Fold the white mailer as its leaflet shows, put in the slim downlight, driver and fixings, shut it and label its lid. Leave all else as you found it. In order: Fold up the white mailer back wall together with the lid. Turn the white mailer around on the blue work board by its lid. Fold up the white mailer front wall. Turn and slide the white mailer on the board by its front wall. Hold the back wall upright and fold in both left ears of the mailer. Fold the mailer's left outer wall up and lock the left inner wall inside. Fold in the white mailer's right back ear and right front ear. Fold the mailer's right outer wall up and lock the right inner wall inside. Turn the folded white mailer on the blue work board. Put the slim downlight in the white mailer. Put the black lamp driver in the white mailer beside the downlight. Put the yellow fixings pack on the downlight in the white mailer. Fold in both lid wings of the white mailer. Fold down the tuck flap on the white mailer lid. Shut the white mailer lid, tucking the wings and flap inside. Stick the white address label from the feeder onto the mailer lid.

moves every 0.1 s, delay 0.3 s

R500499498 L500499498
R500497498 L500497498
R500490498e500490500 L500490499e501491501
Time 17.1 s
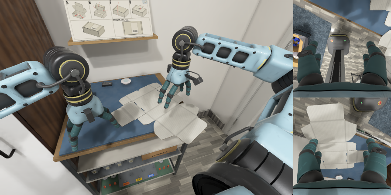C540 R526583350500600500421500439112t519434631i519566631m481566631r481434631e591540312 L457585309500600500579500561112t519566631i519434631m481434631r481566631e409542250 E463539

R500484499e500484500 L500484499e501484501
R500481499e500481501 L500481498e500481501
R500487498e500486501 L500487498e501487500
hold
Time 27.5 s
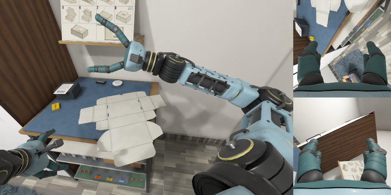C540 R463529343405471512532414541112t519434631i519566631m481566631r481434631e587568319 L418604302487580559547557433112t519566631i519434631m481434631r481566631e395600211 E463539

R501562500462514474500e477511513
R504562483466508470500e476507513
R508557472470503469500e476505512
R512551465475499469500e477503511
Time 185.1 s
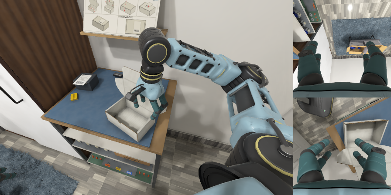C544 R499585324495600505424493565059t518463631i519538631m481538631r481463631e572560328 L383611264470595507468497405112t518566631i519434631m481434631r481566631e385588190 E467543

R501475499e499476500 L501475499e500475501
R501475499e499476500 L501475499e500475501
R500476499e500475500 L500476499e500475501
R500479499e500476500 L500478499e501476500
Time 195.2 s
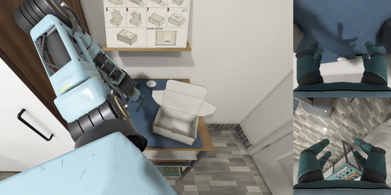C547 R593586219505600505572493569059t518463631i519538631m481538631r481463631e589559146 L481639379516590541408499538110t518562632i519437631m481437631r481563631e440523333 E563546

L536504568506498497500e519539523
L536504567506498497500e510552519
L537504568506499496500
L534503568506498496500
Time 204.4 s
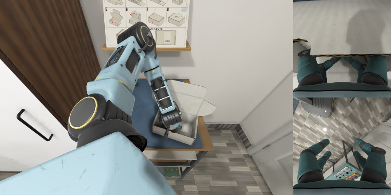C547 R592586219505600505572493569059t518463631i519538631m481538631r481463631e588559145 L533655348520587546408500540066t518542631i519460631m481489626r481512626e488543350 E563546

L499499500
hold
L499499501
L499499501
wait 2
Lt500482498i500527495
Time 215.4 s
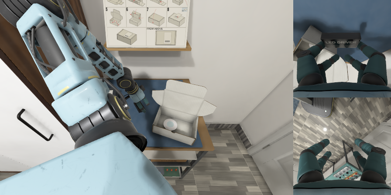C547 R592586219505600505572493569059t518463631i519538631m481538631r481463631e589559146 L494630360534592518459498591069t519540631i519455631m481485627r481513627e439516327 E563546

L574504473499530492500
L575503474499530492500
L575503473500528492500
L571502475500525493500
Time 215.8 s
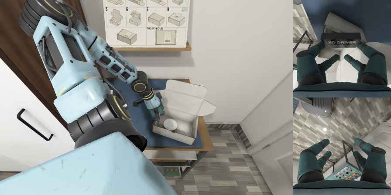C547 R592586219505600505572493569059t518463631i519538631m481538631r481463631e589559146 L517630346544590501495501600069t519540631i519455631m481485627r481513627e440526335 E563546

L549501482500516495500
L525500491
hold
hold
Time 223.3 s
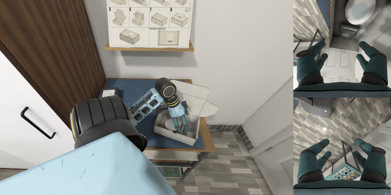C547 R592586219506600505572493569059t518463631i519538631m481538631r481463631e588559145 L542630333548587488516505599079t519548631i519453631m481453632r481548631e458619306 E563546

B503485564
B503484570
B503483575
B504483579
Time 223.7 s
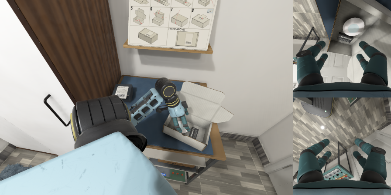C547 R592586219505600505572493569059t518463631i519538631m481538631r481463631e586559144 L542630333548587488516505599079t519548631i519453631m481453632r481548631e459619307 E563546

B504482581
B504482580
B504482578
B504483575
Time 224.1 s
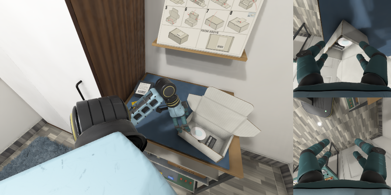C547 R592586219505600505572493569059t518463631i519538631m481538631r481463631e586559144 L542630333548587488516505599079t519548631i519453631m481453632r481548631e459619308 E563546

B503484571
B503486564
B502488557
B502490548
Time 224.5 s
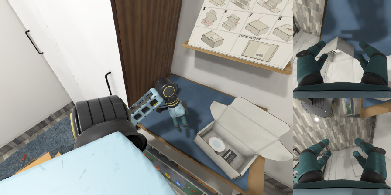C547 R592586219505600505572493569059t518463631i519538631m481538631r481463631e586559144 L542630333548587488516505599079t519548631i519453631m481453632r481548631e459619307 E563546

B501491538
B501493527
B501496516
hold
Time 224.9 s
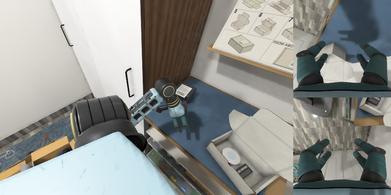C547 R592586219505600505572493569059t518463631i519538631m481538631r481463631e587559145 L542630333548587488516505599079t519548631i519453631m481453632r481548631e458619307 E563546

hold
hold
hold
hold
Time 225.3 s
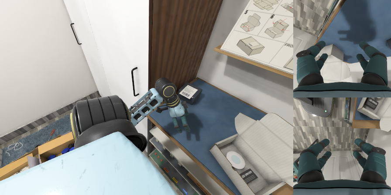C547 R592586219505600505572493569059t518463631i519538631m481538631r481463631e589559146 L542630333548587488516505599079t519548631i519453631m481453632r481548631e457619306 E563546

hold
hold
hold
E496500
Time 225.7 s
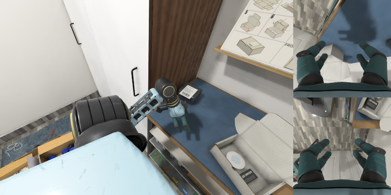C547 R592586219505600505572493569059t518463631i519538631m481538631r481463631e589559146 L542630333548587488516505599079t519548631i519453631m481453632r481548631e457619306 E563546

E478501
E447502
E413504
E385505
E371505
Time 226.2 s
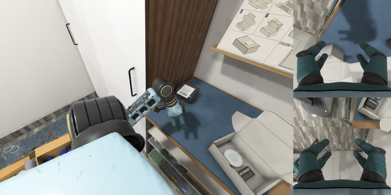C547 R593586224505600505569493572059t518463631i519538631m481538631r481463631e592559150 L537630335549587490511505599079t519548631i519453631m481453632r481548631e454619304 E560546

E373505
E391504
E423503
hold
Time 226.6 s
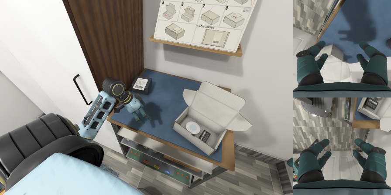C548 R585585268502600507529493596059t518463631i519538631m481538631r481463631e618558202 L485630341548587513465505593079t519548631i519453631m481453632r481548631e425618276 E533547

hold
hold
hold
hold
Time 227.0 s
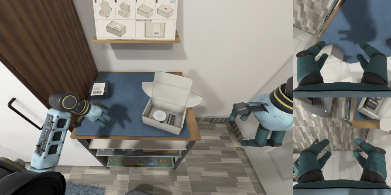C549 R568585294500600507496493600059t518463631i519538631m481538631r481463631e621558242 L450630332541587528437505577079t519548631i519453631m481453632r481548631e414618250 E515548

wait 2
L491505507493487501500t500496500i500504500m500503500r500495500
L482510516487473502500e494496518
L475514523482463502500t500496500i500504500m500503500r500495500e487492526
L473514525481461503500t500496500i500504500m500504500r500496500e484489529
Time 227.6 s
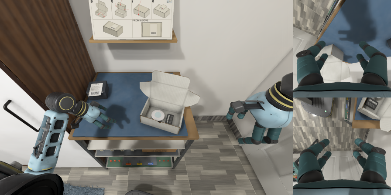C549 R568585295500600507495493600059t518463631i519538631m481538631r481463631e621558244 L449630331541587528436505576079t519548631i519453631m481453632r481548631e414618249 E514548

L472514524482460503500e484487531
L472514524483460504500t500499500m500502500r500497500e492489531
L472514524485459504500t500493499i500510499m500510499r500489499
L473514524487458505500t500497500i500504500m500503500r500496500
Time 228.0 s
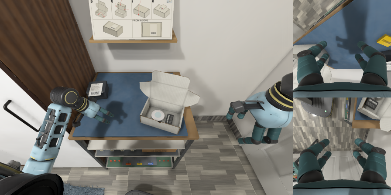C549 R568585295500600507495493600059t518463631i519538631m481538631r481463631e621558243 L441634338529593524412516546071t519543631i519457631m481456632r481543631e411616257 E514548

L474514524489458507500t500501500i500499500m500499500r500502500
L474514524490458508500t500503500m500497500
L473514524491458508500
L475513522492461508500
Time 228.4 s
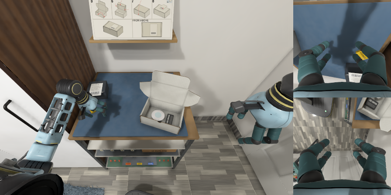C549 R568585295500600507495493600059t518463631i519538631m481538631r481463631e621558243 L431640347515598516401516494059t519538631i519463631m481462631r481535631e410613268 E514548

L483509515494473506500
Lr500501500
L498500501500496501500
hold
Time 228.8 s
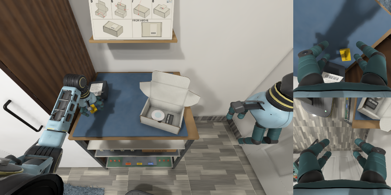C549 R568585294500600507495493600059t518463631i519538631m481538631r481463631e621558243 L421645355500600507416504445065t519541631i519460631m481460631r481540631e414611278 E514548

hold
L497507502t500496500i500503500m500503500r500496500
L495515506500499500500t500495500i500506500m500506500r500493500
L492520508t500497500i500503500m500503500r500497500
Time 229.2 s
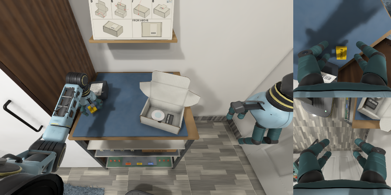C549 R568585294500600507495493600059t518463631i519538631m481538631r481463631e621558243 L419646357497600504423500436065t519541631i519459631m481459631r481541631e416610281 E514548

L492520509t500494499i500508499m500508499r500492499
L491520508t500500501i500500499m500500499r500501500
L492518508501499500500t500501500i500499500m500499500
L495513505
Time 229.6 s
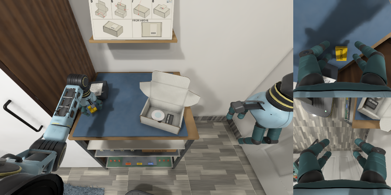C549 R568585294500600507495493600059t518463631i519538631m481538631r481463631e621558243 L418650359497600503424500435058t519537631i519463631m481463631r481536631e416610282 E514548

Lt500501500
hold
hold
Lt500494500i500506500m500506500r500494500
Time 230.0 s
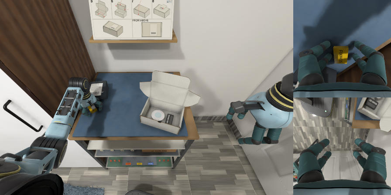C549 R568585294500600507495493600059t518463631i519538631m481538631r481463631e621558243 L415657362497600504425500434057t519537631i519464631m481464631r481536631e417609283 E514548

Lt500488500i500512500m500512500r500488500
Lt500488500i500512500m500512500r500488500
Lt500488500i500512500m500512500r500488500
Lt500497499i500504499m500504499r500496499
Lt500497499i500506498m500508498r500492498
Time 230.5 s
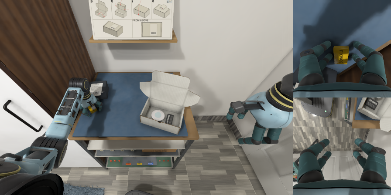C549 R568585294500600507495493600059t518463631i519538631m481538631r481463631e621558243 L415657362497600504425500434047t519532631i519468631m481468631r481532631e417609283 E514548

Lt500495498i500509497m500513496r500487496
Lt500495498i500509497
hold
hold
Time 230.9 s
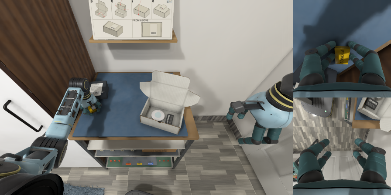C549 R568585294500600507495493600059t518463631i519538631m481538631r481463631e621558243 L415657362497600504425500434029t519522631i519478630m481474631r481526631e417609283 E514548

Li500501500
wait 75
L505486493
L512472487
L526464486
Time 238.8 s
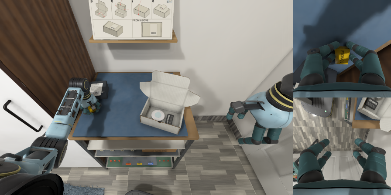C549 R568585294500600507495493600059t518463631i519538631m481538631r481463631e621558243 L415657362497600504425500434015t519517629i519486628m481475631r481526631e417609283 E514548

L540466490500502500500e515504504
L554472499499508500500
L564478505499516500500
L569483509499525500500
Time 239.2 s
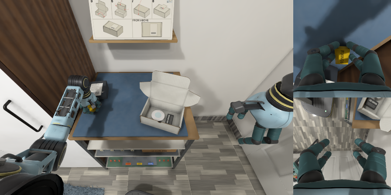C549 R568585294500600507495493600059t518463631i519538631m481538631r481463631e621558243 L419650359497600505425501434015t519517629i519486628m481475631r481526631e416610281 E514548

L570484509500532500500
L570484506500536499500
L570484502500538499500
L570485496500538499500
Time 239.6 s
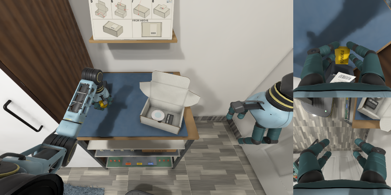C549 R568585294500600507495493600059t518463631i519538631m481538631r481463631e621558243 L439642360497600504415500447015t519517629i519486628m481475631r481526631e424610287 E514548

L569486490500537499500
L569486486500532499500
L569487483500527499500
L567491479500517499500
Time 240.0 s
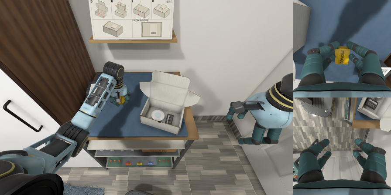C549 R568585294500600507495493600059t518463631i519538631m481538631r481463631e621558243 L464637362499600505401499490015t519517629i519486628m481475631r481526631e433606294 E514548

L566495473e540499497
L564499469
L559501467
L540502476
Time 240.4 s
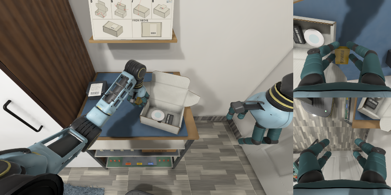C549 R568585294500600507495493600059t518463631i519538631m481538631r481463631e621558243 L489632357500600505403499524015t519517629i519486628m481475631r481526631e444603297 E514548

L519501487
hold
hold
hold
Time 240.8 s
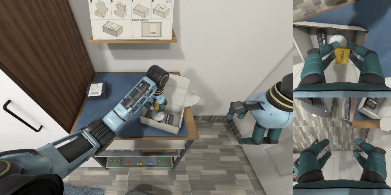C549 R567585294500600507495493600059t518463631i519538631m481538631r481463631e620558243 L509632347501600505403499525015t519517629i519486628m481475631r481526631e456604294 E514548

hold
hold
hold
L498499500
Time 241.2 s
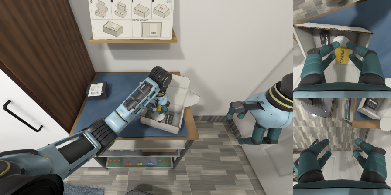C549 R567585294500600507495493600059t518463631i519538631m481538631r481463631e621558243 L511633346501600505403500525015t519517629i519486628m481475631r481526631e458604294 E514548

hold
hold
hold
hold
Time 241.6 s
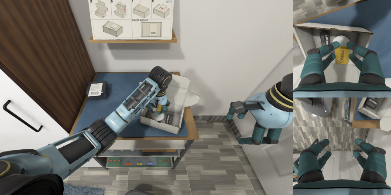C549 R567585294500600507495493600059t518463631i519538631m481538631r481463631e620558243 L511633346501600505403500525015t519517629i519486628m481475631r481526631e457604294 E514548

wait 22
L500512500
L501525501
L502534502
L502534502501500500500
L501530501
L500526499
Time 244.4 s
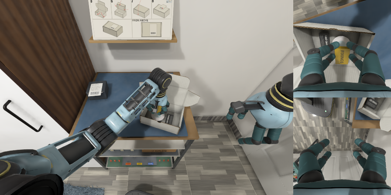C549 R567585294500600507495493600059t518463631i519538631m481538631r481463631e621558243 L511636346501600504403500525015t519517629i519486628m481475631r481526631e457604294 E514548

L499520499
L499514499
hold
L499503499
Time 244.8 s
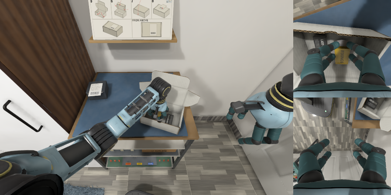C549 R567585294500600507495493600059t518463631i519538631m481538631r481463631e620558243 L512648347501600505403500525015t519517629i519486628m481475631r481526631e457606292 E514548

hold
hold
hold
hold
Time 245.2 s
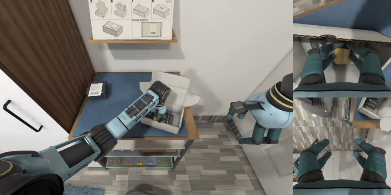C549 R567585294500600507495493600059t518463631i519538631m481538631r481463631e621558243 L512652347501600505403500525015t519517629i519486628m481475631r481526631e457607291 E514548

Lt500501500i500499500
Lt500505501i500494501m500506498r500494498
Lt500512502i500485503m500497500r500503500
Lt500515502i500481503m500492500r500508500
Lm500491500r500508500
hold
Lm500497500
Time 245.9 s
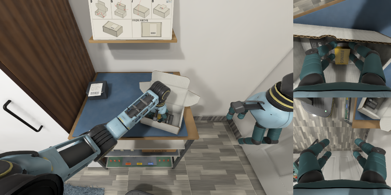C549 R567585294500600507495493600059t518463631i519538631m481538631r481463631e621558243 L512652347501600505403500525032t519525630i519478630m481473631r481527631e457607291 E514548

Lr500501500
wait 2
R496505511505484503500t500508500i500492500m500491500r500508500 L499481500t500495500i500505500m500505500r500495500
R493511524509468505500t500504500i500494500m500494500r500506500 L497463500500501499500
R491515532512457507500t500514497i500478496m500478496r500522496 L488449504500505498500t500495500i500505500m500505500
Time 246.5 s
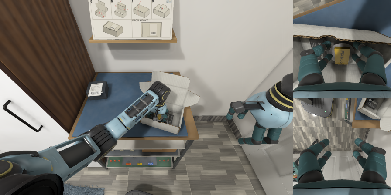C549 R567585294500600507495493600059t518463631i519538631m481538631r481463631e621558243 L512652347501600505403500525051t519534631i519466631m481466631r481534631e457607291 E514548

R491516535514454508500t500505500i500495500m500495500r500505500 L477449509500512497500t500496500i500505500m500505500r500495500
R492516536515454508500t500504501i500497501m500497501r500503501 L459463521500524494500i500506499m500505499r500495499
R494516536516454507500t500509499i500488497m500488498r500512497 L444478532500536490500t500487497i500520494m500520495r500480495
R498515537519455505500t501500500i500499500m500500501r500501500 L435485538500544488500t500496499i500507498m500507499r500494499
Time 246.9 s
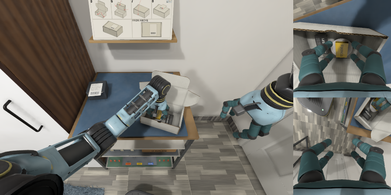C549 R566588301491599514467484593043t518470631i519529631m481529630r481471631e620560243 L511642347502600505404501527043t519529631i519470631m481470631r481530631e456605293 E514548

R503515537521455504500t500499501i500503501m500503501r500497501 L434481538501547487500t500502501i500496501m500497501r500503501
R507514537524457504500t500496501 L440468533504548486500
R510515536526458503500e498511500 L448455528507547485500r500506502e458465520
R510515535528460502500i500502500r500498500 L462449526510546484500e467459522
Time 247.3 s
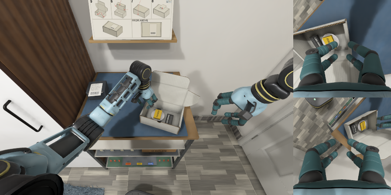C549 R563594314472594521426465557025t518478630i519519629m481519630r481481629e620565243 L495632357514599502421510561020t519520629i519484628m481483629r481517628e442602298 E514548

R510517534530461501500 L479451527511545483500e481453524
R508521532533463499500 L509459532512543483500e511452526
R507526530535464498500 L533468534512537485500
R507530527536466498500 L534480524509524490500
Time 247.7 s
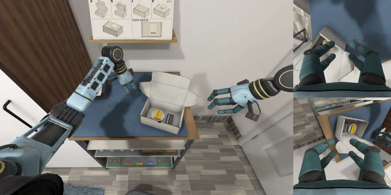C549 R566599327455585528412453501035t518474631i519526631m481525631r481475631e619569243 L476618368531595496470514594035t519526631i519475631m481475631r481525631e427591305 E514548

R507532525537467498500 L521490510
R506532524538468498500 L506497501502503499500
R503530523536470497500
R501522516525480498500
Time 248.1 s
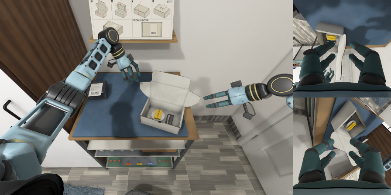C549 R568608339441572536424465445036t518474631i519526631m481526631r481474631e617576244 L483606379545589490516503599035t519526631i519474631m481474631r481526631e434575313 E514548

R500512508513490499500
hold
hold
hold
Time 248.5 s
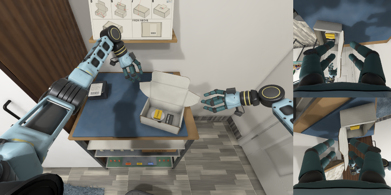C549 R570618347428557539450495414036t518474631i519526631m481526631r481474631e611586249 L484605380546588490519501598035t519526631i519474631m481474631r481526631e436574314 E514548

hold
hold
R492504503t500505500i500495500m500495500r500505500 L504508497500501500500t500494500i500505500m500504500r500495500
R486510506 L509516496
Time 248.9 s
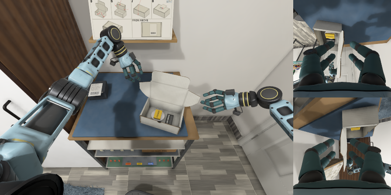C549 R570619348427556539452499412036t518474631i519526631m481526631r481474631e610586249 L484605380546588490519501598035t519526631i519474631m481474631r481526631e436574314 E514548

R481514509501499500500t500505500i500495500m500495500r500505500 L512523495t500494500m500504500r500495500
R479515510t500505500i500495500m500495500r500505500 L512524495501501500500t500494500i500505500m500504500r500495500
R479515510501499499500t500505500i500495500m500495500r500505500 L512524495t500494500i500505500m500504500r500495500
R480514509t500505500i500495500m500495500r500505500 L511523495501501499500t500494500m500504500r500495500
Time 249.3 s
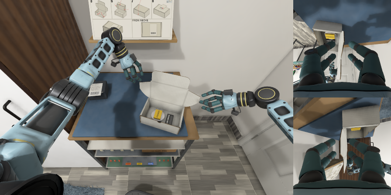C549 R568620349427556539452499412029t518478631i519523631m481522631r481477631e609587250 L486608379546588490520501598028t519521631i519477631m481477631r481523631e436575313 E514548

R484510505t500505500i500495500m500495500r500505500 L509518495501500499500t500494500i500505500m500504500r500495500
R488507502500502500500t500505500i500495500m500495500r500505500 L506513493500498500500t500494500i500505500m500504500r500495500
R491504497500506500500t500505500i500495500m500495500r500505500 L502506492500495500500t500494500m500504500r500495500
R493502494500510500500t500505500i500495500m500495500r500505500e509500487 L499502491500492500500t500499500i500505500m500504500r500495500
